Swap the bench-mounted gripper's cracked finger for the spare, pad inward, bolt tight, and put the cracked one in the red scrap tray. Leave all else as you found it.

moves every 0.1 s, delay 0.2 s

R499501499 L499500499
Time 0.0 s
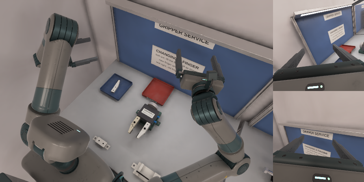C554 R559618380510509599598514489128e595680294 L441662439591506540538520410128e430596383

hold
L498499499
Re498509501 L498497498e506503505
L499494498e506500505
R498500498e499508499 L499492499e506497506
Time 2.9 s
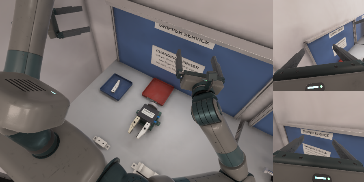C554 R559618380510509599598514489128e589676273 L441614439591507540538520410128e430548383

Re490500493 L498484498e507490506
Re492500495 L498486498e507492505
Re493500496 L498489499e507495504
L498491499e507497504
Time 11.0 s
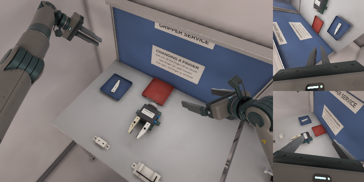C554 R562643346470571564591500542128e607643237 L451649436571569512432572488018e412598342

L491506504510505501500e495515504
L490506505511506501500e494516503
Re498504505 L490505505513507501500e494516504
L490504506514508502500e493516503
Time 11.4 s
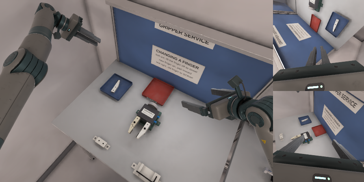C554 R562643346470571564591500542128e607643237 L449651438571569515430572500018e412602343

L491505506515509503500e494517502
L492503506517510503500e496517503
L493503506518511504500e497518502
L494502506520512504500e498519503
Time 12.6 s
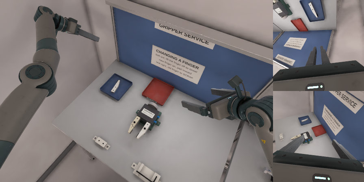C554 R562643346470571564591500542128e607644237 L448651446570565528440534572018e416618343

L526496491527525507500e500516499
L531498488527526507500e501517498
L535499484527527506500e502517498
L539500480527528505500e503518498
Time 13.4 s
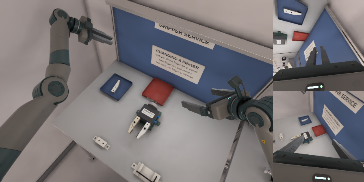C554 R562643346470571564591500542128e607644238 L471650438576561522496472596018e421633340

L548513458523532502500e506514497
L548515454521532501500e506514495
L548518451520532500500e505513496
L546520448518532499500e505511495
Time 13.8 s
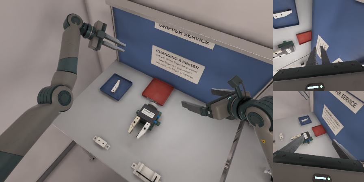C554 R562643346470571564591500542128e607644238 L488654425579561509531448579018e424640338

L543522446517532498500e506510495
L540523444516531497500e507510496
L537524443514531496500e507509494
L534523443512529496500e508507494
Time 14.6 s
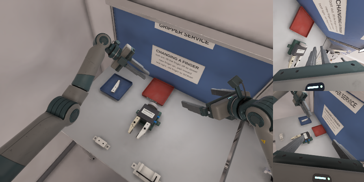C554 R562643346470571564591500542128e606644238 L516669390576560474564426520018e428653332

L516520452505521495500e507502495
L513517456504519494500e508501496
L510516461503516495500e507501496
L508514465503514495500e507501496
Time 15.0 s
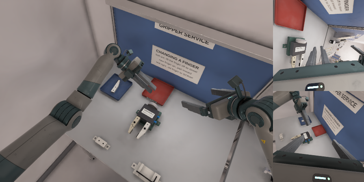C554 R562643346470571564591500542128e606644238 L523676374571558460563422498018e429658330

L506512469502512496500e507499497
L504510474502511496500e507497498
L502508479501508497500e507497499
L501506484501506498500e506495500
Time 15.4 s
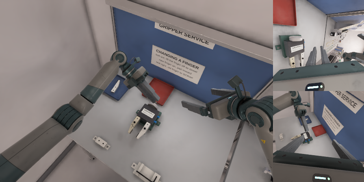C554 R562643346470571564591500542128e606644238 L526681363567556451557419486018e430661328

L500503489500504499500
hold
hold
hold
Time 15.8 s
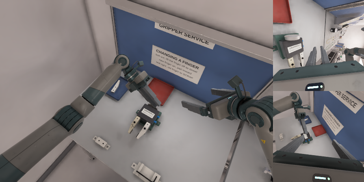C554 R562643346470571564591500542128e606644238 L527682360565555448555418483018e430661328

hold
hold
L498500497
L497500496
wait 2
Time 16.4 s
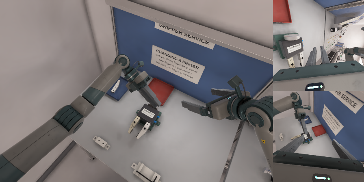C554 R562643346470571564591500542128e606644238 L527682359565555448555418483018e430662328

hold
L498500498
L498502495503501499500
L497505490506502498500
L497509482512503497500
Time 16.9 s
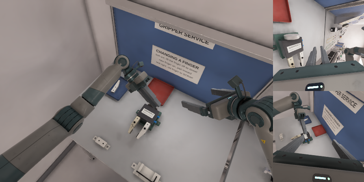C554 R562643346470571564591500542128e606644238 L527682359565555448555418482018e430662327

L496514473518505496500
L496519463526509495500
L494524455533512495500
L492527448538516495500
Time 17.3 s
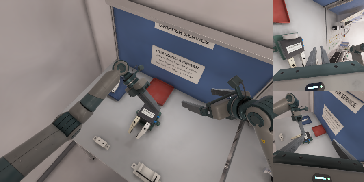C554 R562643346470571564591500542128e606644238 L526686351564562456551422464018e425673323

L491527445540518496500
L489527444541521498500
L488525445541522501500e475512499
L486524445540523503500e476495512
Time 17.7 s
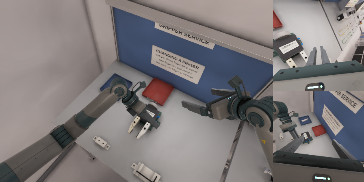C554 R562643346470571564591500542128e606644238 L524695334560576477537447424018e416687316

L485522446539523506500e479477526
L483521447538524508500e490460535
L481521448537525511500e506452535
L480520449535526514500e524442532
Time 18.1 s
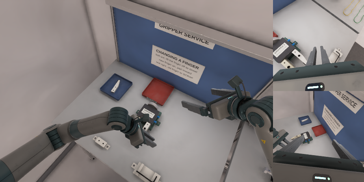C554 R561643346470571564591500542128e606644238 L520703316552585501516492402018e408683322

L480519449534526516500e544432527
L480517452533525518500e561422520
L480518455531524520500e575421507
L482517464527521520500e573438493
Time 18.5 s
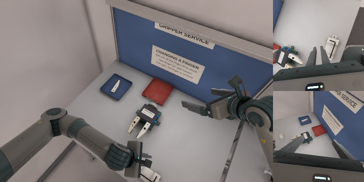C554 R562643346470571564591500542128e606644238 L514709298541588523484532407018e419663332

L485517472522517518500
L491516482515511513500
L495514491509507508500
L498510496
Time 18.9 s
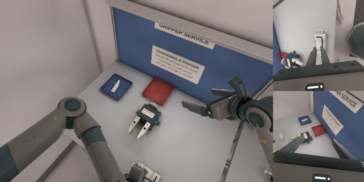C554 R562643346470571564591500542128e606644238 L510715287530587540457550425018e440648328

hold
L499502499500500501500
hold
L499500499
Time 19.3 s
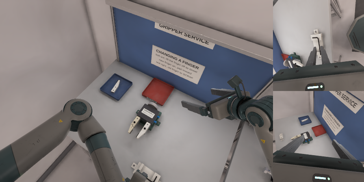C554 R561643346470571564591500542128e606644238 L509717286528586542453551428018e443648327

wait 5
L499501500
hold
hold
L497504500500500500497
L495507500500500500492
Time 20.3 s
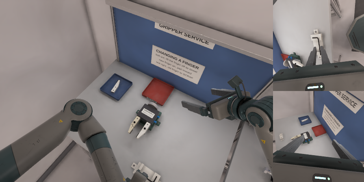C554 R562643346470571564591500542128e606644238 L510717286527586542453550427018e443647327

L497512503
L500515505
L503516507
L503513505
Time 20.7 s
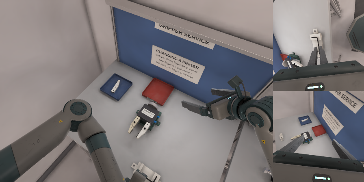C554 R562643346470571564591500542128e606644238 L509720287527587542453550427010e442649327

L501508503
hold
L499503500500500500490
hold
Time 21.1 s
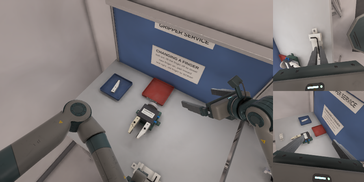C554 R562643346470571564591500542128e606644238 L510723289527587542453550427010e441650327

hold
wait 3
L499497500
L499492500
L499484502499497497500
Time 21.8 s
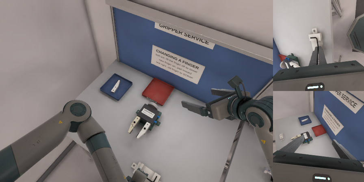C554 R562643346470571564591500542128e606644238 L510723289527587542453550427004e441650327

L498479504498493494500
L498475511495486488500e480502511
L497474518492478482500e470510513
L496474524489472476500e460518514
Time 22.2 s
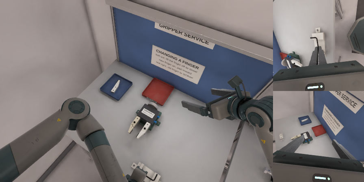C554 R562643346470571564591500542128e606644238 L510717291529586542461551423004e439648329

L496476528487468473500e455524512
L496478529485467471500e451529509
L496481530483466471500e450533505
L496483530482467470500e449535501
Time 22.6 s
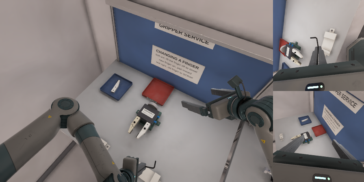C554 R562643346470571564591500542128e606644238 L509708299539582541505543410004e424656333

L496484530481467470500e450537496
L496486530479468470500e451538492
L496487530478469471500e453538488
L496488530477470471500
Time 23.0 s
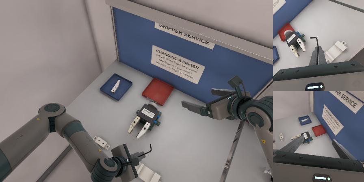C554 R562643346470571564591500542128e606644238 L508703310551576541550513414004e407668332

L496489530476471471500
L496490530475471471500
L496491530473472471500
L496492530472473471500
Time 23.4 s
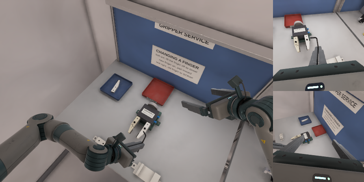C554 R562643346470571564591500542128e606644238 L507699320561568540573470439004e392681326

L496494530471475471500e472536468
L496497530470476472500e476535466
L496500530470477473500
L496504527472479475500
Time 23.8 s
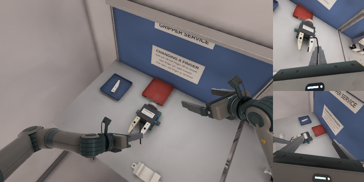C554 R562643346470571564591500542128e606644238 L506696330571560538569431479004e382693315

L496507523475483478500
L496511516482488485500
L497511510489493490500
L498509504495496495500
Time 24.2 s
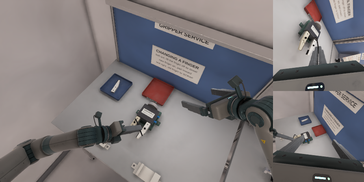C554 R562643346470571564591500542128e606644238 L505698339578551536549414515004e376702304

hold
hold
hold
hold
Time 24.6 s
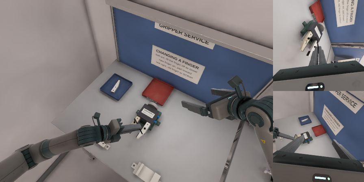C554 R562643346470571564591500542128e606644238 L505700340579550537545413521004e375704301

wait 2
L500502499499498500500
L501504499499495500500
L501505499
L500505499500496500500
L499505500
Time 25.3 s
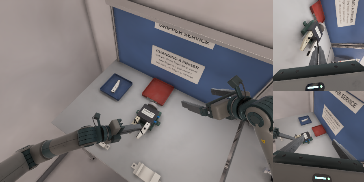C554 R562643346470571564591500542128e606644238 L505701340577550539544413523004e377706300

L499505499
L499504500500498500500
L500503500500496499500
L501502501500493499500
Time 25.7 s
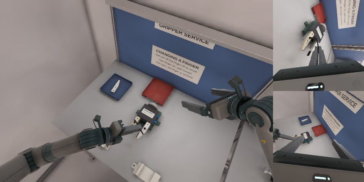C554 R562643346470571564591500542128e606644238 L505702340576550541544413524004e378707298

L503502502500489500500
L505502504499484500500
L506502505499480500500e547516472
L507502507499477500500
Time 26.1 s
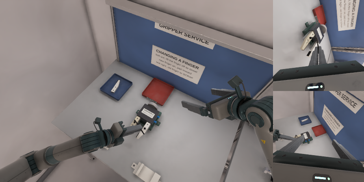C554 R562643346470571564591500542128e606644238 L506703341572550548541413527004e384710293

L506502507499477500500
L506501508499477499500
L505501508499477499500
L504501509499477499500
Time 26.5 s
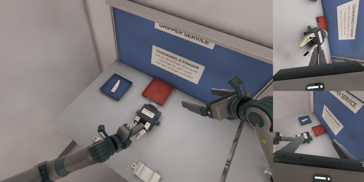C554 R562643346470571564591500542128e606644238 L509703343557550566533413537004e401715283

L503501508499477499500e545494488
L502501507500480499500e535490501
L501501506500484499500e525487512
Le515490512
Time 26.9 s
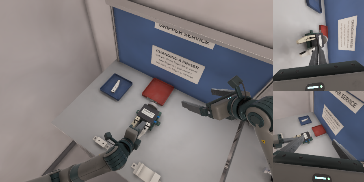C554 R562643346470571564591500542128e606644238 L510703346537550578522413545004e415714277

L500501501499496499500
hold
hold
hold
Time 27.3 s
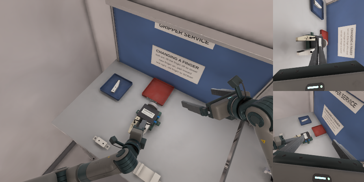C554 R562643346470571564591500542128e606644238 L511703348528550582516413547004e418712280

R495503500498502501500 L499498499
R491507501496505503490 L499494499
R482515502492510506500 L497488500
R474522503487516509480 L493483502
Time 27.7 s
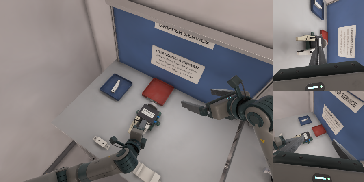C554 R561644347470572563591502541118e606645239 L511702348528550582516414548004e418712280

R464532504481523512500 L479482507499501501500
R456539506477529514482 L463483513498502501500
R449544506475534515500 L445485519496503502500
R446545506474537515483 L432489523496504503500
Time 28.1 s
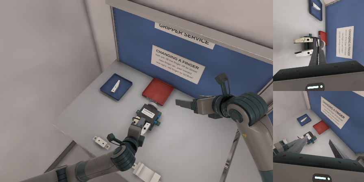C554 R551653348474580555597520516080e601648250 L505697350529551581517414549004e416711283

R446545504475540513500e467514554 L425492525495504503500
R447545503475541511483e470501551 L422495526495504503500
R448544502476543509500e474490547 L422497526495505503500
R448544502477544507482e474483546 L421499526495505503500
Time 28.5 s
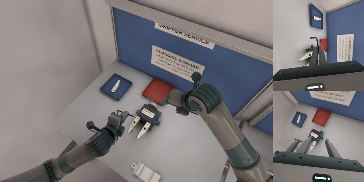C554 R533669350482590539588532465046e591653268 L482693358531557576522418552004e398712290

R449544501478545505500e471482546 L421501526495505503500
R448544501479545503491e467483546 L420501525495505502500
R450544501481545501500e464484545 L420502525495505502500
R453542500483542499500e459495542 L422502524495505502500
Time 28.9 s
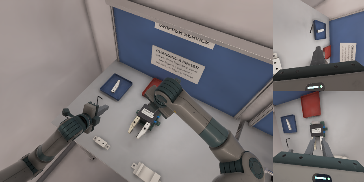C554 R516684351491598520556522420019e581647284 L455693366534562571528422556000e373708294

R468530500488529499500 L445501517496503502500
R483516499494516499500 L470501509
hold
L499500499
